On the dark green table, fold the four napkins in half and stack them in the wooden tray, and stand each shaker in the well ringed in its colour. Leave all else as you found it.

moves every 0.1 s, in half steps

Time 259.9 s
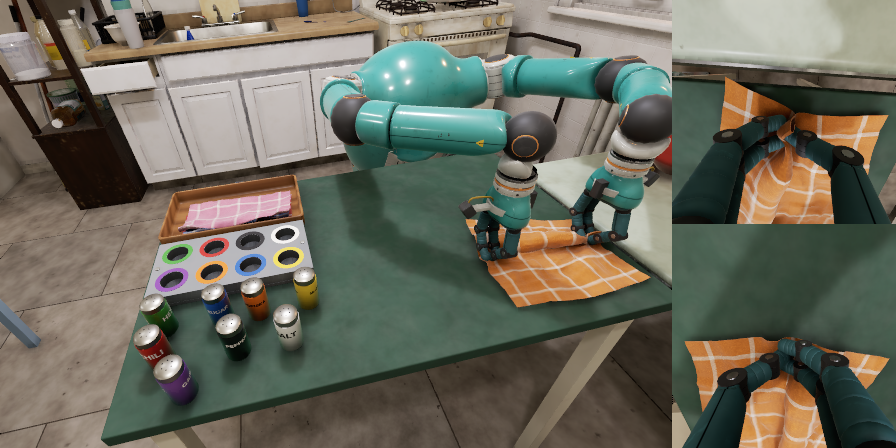C538 R560613371500600500479500598000t500498644i512502645m488500646e499562414 L609615381500600500521500402000t500509642i512493645m488494644e644562447

R504492501t500458503i500545503m500544502 Lt500516504i500483502m500482503
R502492501t500453503m500548501 Lt500505502i500493501m500494501
R502496501t500465499i500531499 Lt500512500i500487500m500489500
Rt500483498i500516498m500517498 L499502502t500510500i500489500m500491500
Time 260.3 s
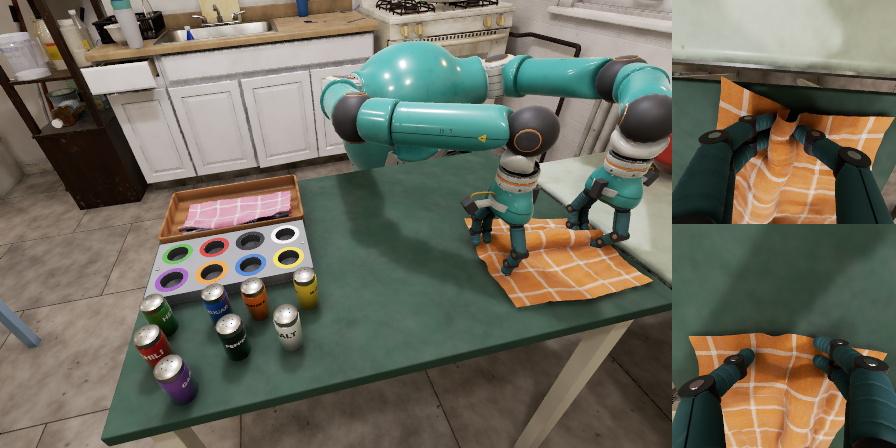C538 R561612371500600500479500598065t500458647i512540649m488541649e500561414 L609615381500600500521500402020t500519645i512482646m488482647e644562447

Lt500511500i500491500m500493500
Ri500504499 Lt500508500i500494500m500496500
Lt500508500i500493500m500495500
Lt500508500i500492500m500492500
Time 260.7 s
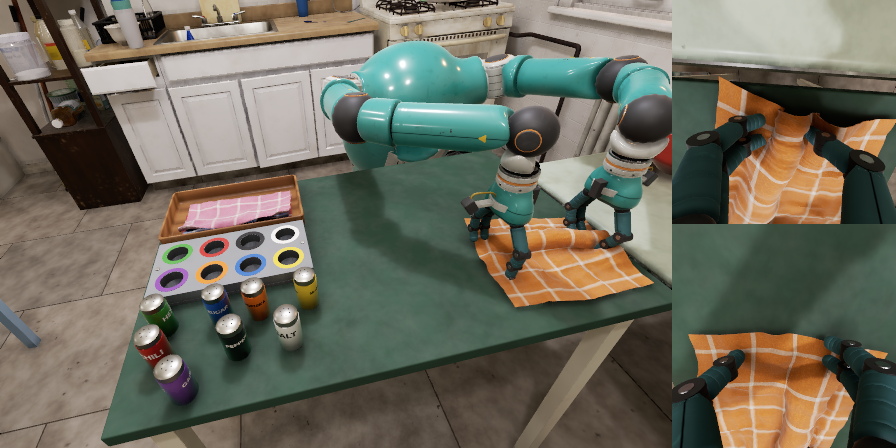C538 R561612371500600500479500598087t500447646i512552647m488551647e500561414 L609615381500600500521500402042t500532645i512471646m488474646e644562447

Lt500507500i500492500m500491500
L499500502t500505500i500491500m500489500
Lt500501500i500492500m500490500
L499500502t500501500i500491500m500489500
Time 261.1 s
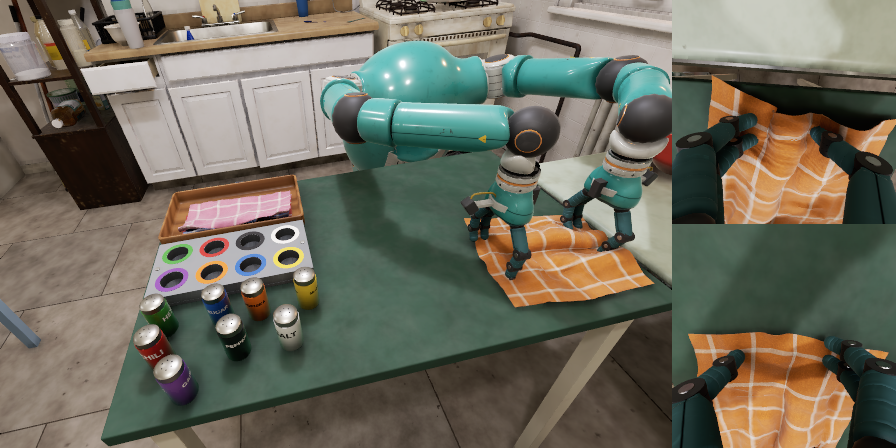C538 R561612371500600500479500598087t500447646i512552647m488551647e500561414 L609615382500600500521500402058t500538645i512462646m488464646e644562447

Li500498500m500497500
Lt500504500i500499500m500498500
L501500503
Lt500504500m500499500
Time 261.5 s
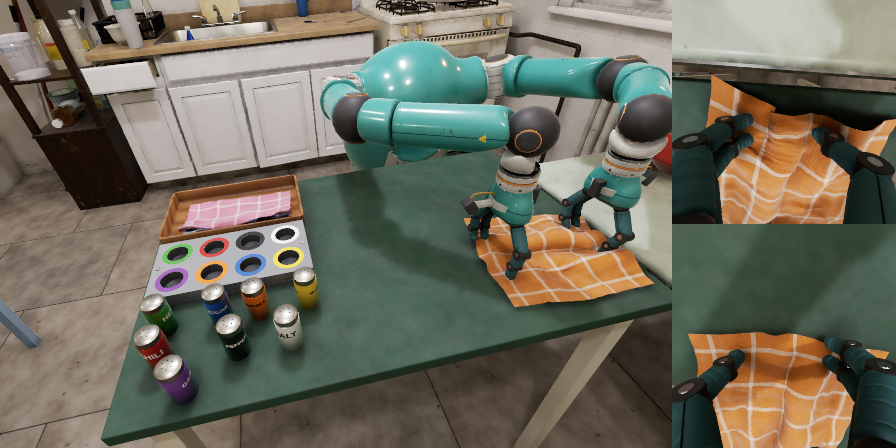C538 R561612371500600500479500598087t500447646i512552647m488551647e500561414 L609615382500600500521500402064t500540645i512459646m488460646e645562447

Lt500504500i500498500m500497500
hold
L500500500
Lt500502500i500498500m500498500
L499500502t500504500i500496500m500496500
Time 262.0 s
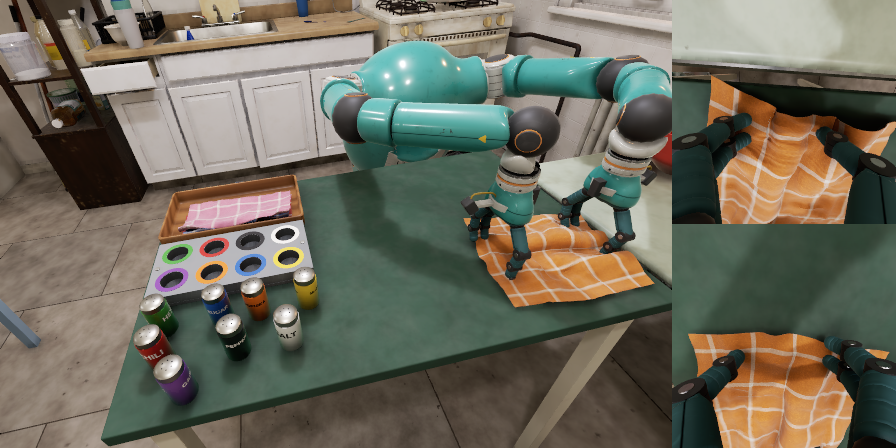C538 R561612371500600500479500598087t500447646i512552647m488551647e500561414 L609615382500600500521500402070t500544645i512457646m488457646e645562448

hold
hold
hold
hold
Lt500502500i500498500m500498500
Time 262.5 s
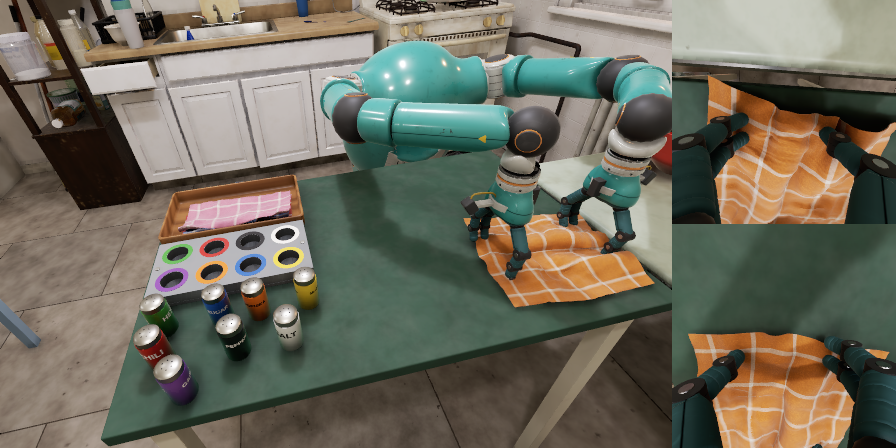C538 R561612371500600500479500598087t500447646i512552647m488551647e500561414 L608615382500600500521500402076t500547645i512454646m488454646e645562448

Lt500503500i500496500m500496500
Lt500503500
L499500502
hold
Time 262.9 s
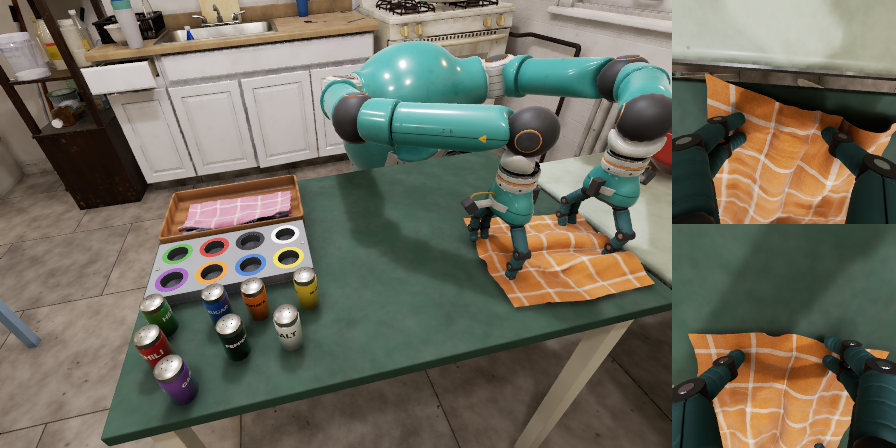C538 R561612371500600500479500598087t500447646i512552647m488551647e500561414 L608615383500600500521500402083t500550645i512451646m488450646e645562448

L500500500
Lt500501500
Lt500503500i500497500m500498500
hold
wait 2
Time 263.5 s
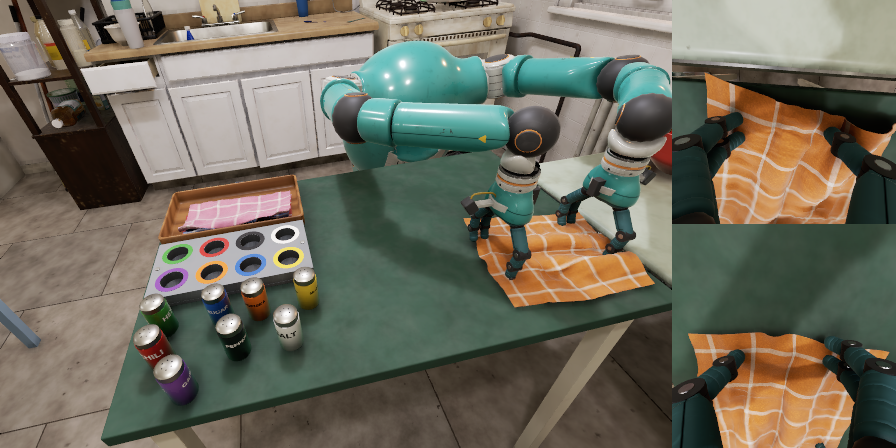C538 R561612371500600500479500598087t500447646i512552647m488551647e500561414 L608615382500600500521500402087t500553645i512448646m488449646e645562448

hold
hold
L499500502
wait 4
R500498500500502500500 L500496500
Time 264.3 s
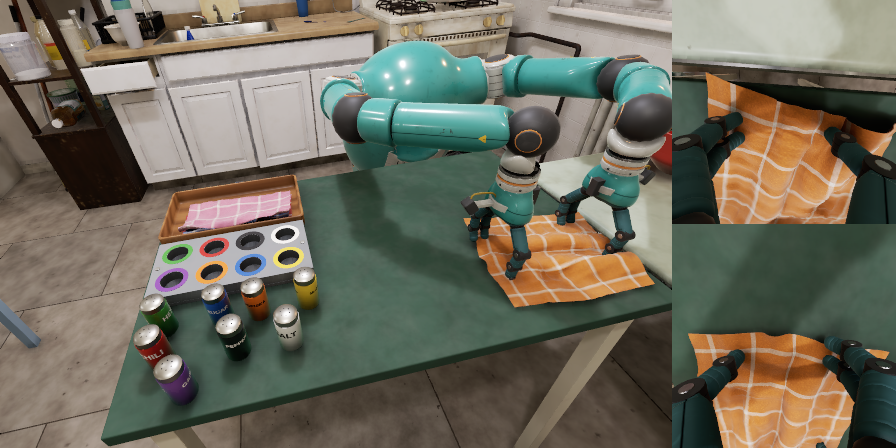C538 R561612371500600500479500598087t500447646i512552647m488551647e500561414 L608615383500600500521500402088t500553645i512448646m488449646e645562448

R501496503500504500500 L500492500500502500500
R503496505500504500500 L501488498
R503496505500506500500 L501488498500502500500
R503496505500508500500 L499486496500504500500
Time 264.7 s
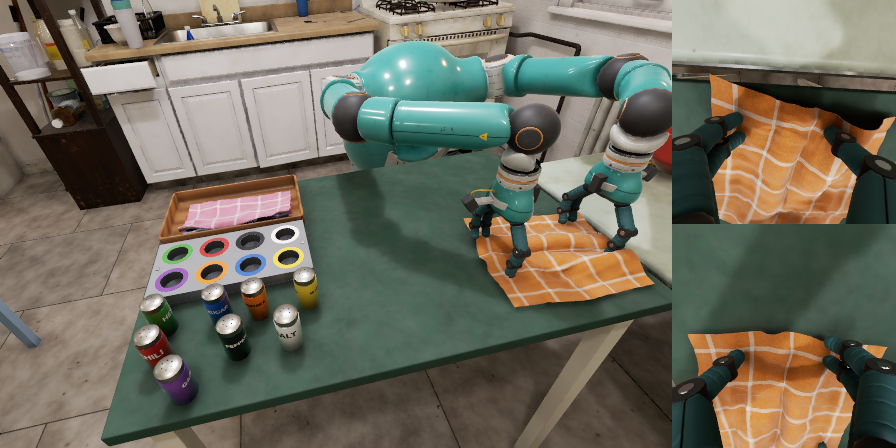C538 R561611372500600500483500598087t500447646i512552647m488551647e500561414 L609613382500600500520500402088t500553645i512448646m488449646e645561448

R504496508500510500500 L500486494500508500500
R504496508500510500500 L501488490500510500500
R502498507500510500500 L501490485500512500500
R502498507500510500500 L501492485500512500500
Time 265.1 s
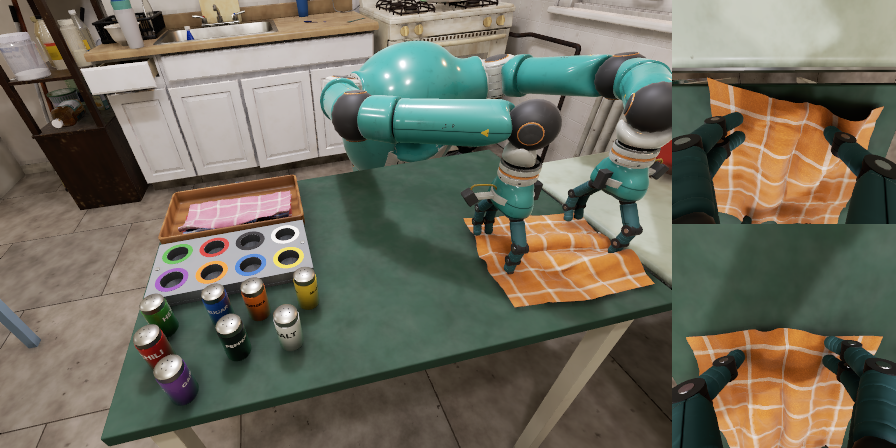C538 R562610374500600500490500600087t500447646i512552647m488551647e499560414 L609610380500600500513500401088t500553645i512448646m488449646e642560447

R502498507500510500500 L501494484500512500500
R504500508500510500500 L501498484500512500500
R502500507500508500500 L501500485498512499500
R502500507500506500500 L501502490498510499500
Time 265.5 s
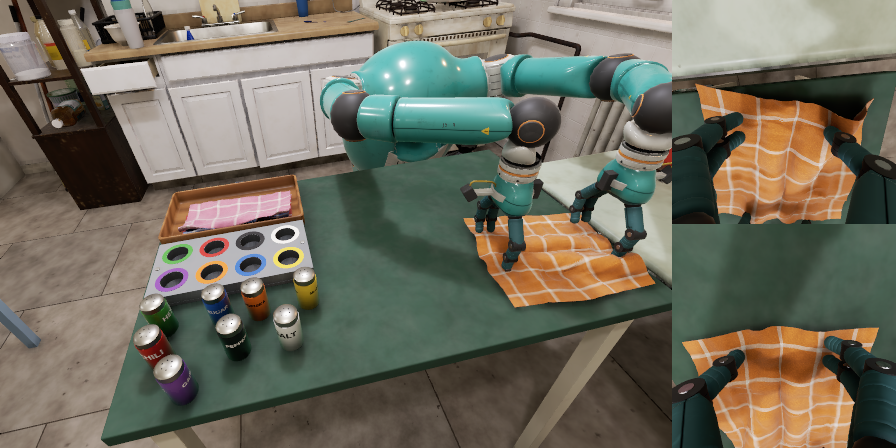C538 R563610375500600500497500600087t500447646i512552647m488551647e499560414 L609609377500600500504500400088t500553645i512448646m488449646e639560445

R501500504500504500500 L501502492500506500500
R501500503500502500500 L502502494500504500500
hold
hold
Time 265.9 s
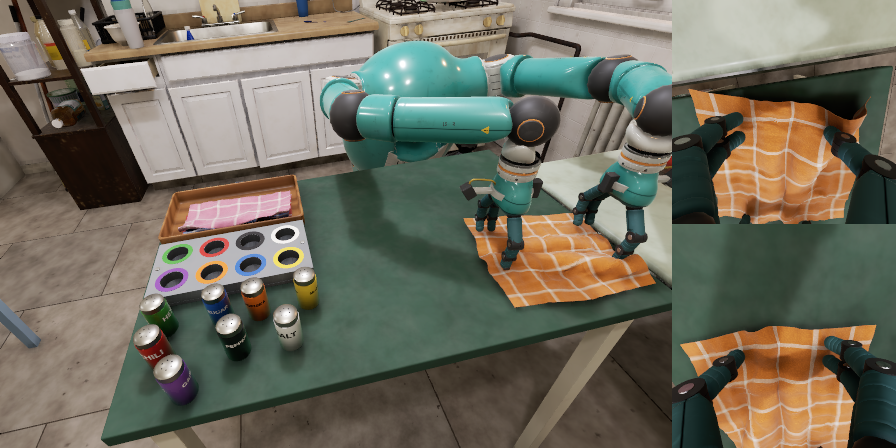C538 R563610376500600500500500600087t500447646i512552647m488551647e499560414 L609609376500600500500500400088t500553645i512448646m488449646e638561444

hold
hold
hold
R500502500 L500502500
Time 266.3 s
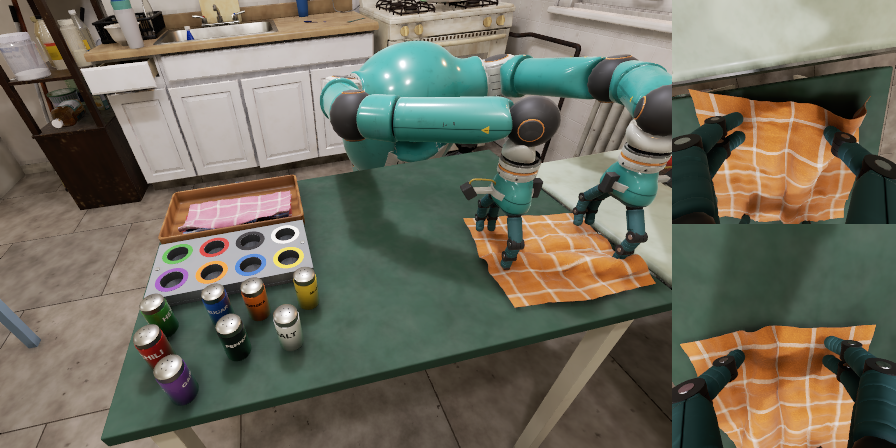C538 R563610376500600500499500600087t500447646i512552647m488551647e499560414 L609609376500600500500500400088t500553645i512448646m488449646e638561444

R499504502 L499506502
R499506502 L499508502
R500506500 L499508502
R501508503 L499510502
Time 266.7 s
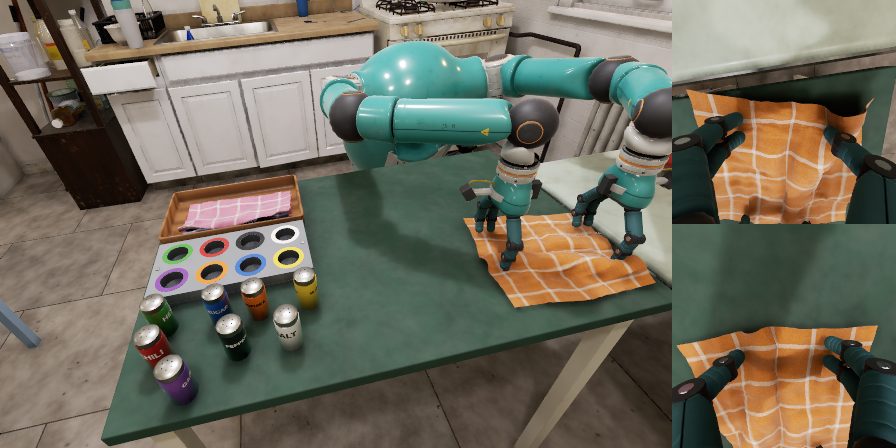C538 R563611376500600500499500600087t500447646i512552647m488551647e498561414 L609611376500600500500500400088t500553645i512448646m488449646e639561445

R501510503 L501512503
R499508502 L501512503
R499508502 L499510502
R501508503 L499510502
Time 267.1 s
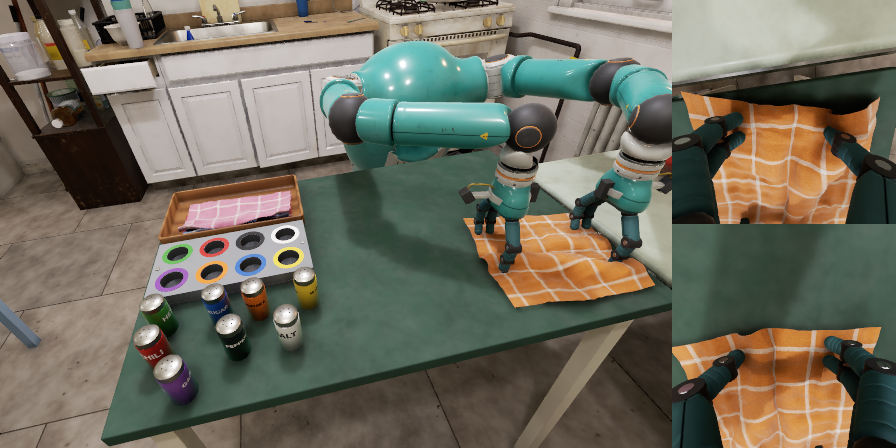C538 R563613377500600500499500600087t500447646i512552647m488551647e498562414 L609613376500600500500500400088t500553645i512448646m488449646e640562445

R501508503 L500508500502500501500
L500506500
R500504500 L499506502
hold
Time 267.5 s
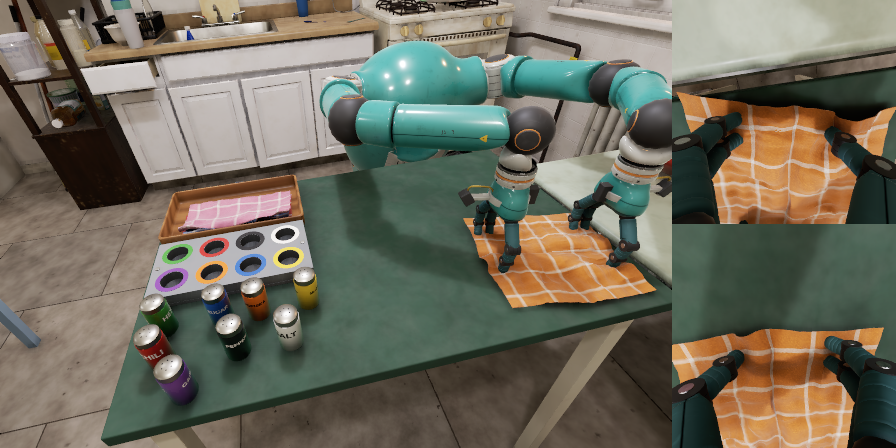C538 R563614377500600500499500600087t500447646i512552647m488551647e498562413 L609615377500600501500501400088t500553645i512448646m488449646e640563445

L500502500
Rt500506500i500496500m500497500 Lt500493500i500506500m500505500
Rt500514500i500488500m500489500 Lt500486500i500513500m500513500
Li500514500
Rt500509500i500488500m500489500 Li500513500m500513500
